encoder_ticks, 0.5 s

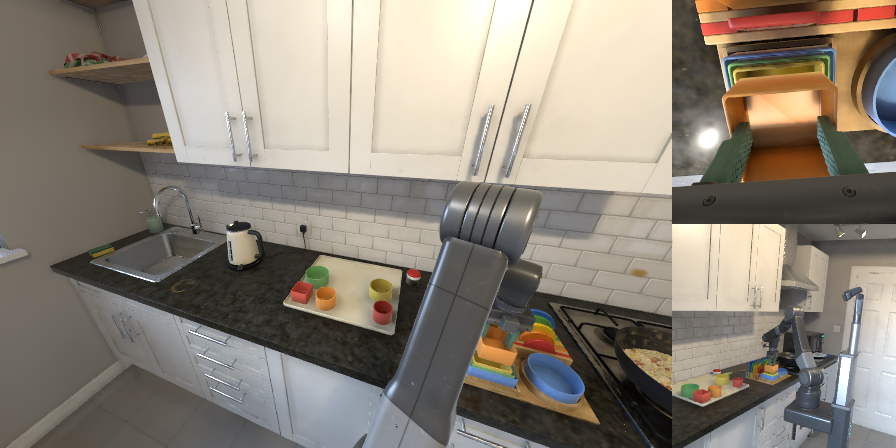R joints 28 37 82 0 61 -24, 483 -294 127, 0 0 -100, -6 -100 0, 56. Torso joints 524. Base. Camera -79 23 691, 88 25 -40, 27 -96 0
2361,2466,2982,2048,2740,1776,56,524,0,0,2048

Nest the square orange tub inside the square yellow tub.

2360,2473,2990,2049,2725,1777,59,524,0,0,2048
